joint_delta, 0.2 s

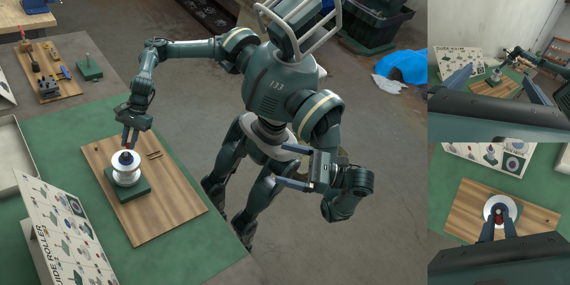R joints 79 37 -73 93 -109 76 23, 571 -122 212, 37 23 -90, 53 -85 0, 19. L joints 5 39 54 132 -65 84 -15, 327 306 423, 62 -78 -7, -78 -62 6, 110. Torso joints 481. Base. Camera 918 606 1095, -50 -48 -72, -79 59 15

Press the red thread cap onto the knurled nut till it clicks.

R501478497469496495492481 L500500500501500500500500 B500500500
